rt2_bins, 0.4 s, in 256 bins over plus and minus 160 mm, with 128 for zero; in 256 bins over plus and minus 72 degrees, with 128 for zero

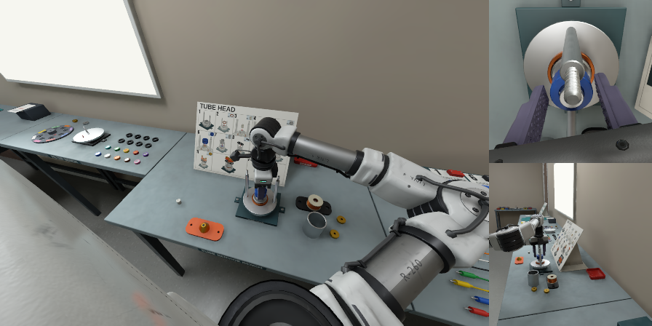R 578 158 98, 0 0 -100, 89 45 0, 50. Base. Camera 243 39 543, 65 35 -68, 47 -88 0

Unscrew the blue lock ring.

0 130 128 128 128 128 43 141 128 128 128
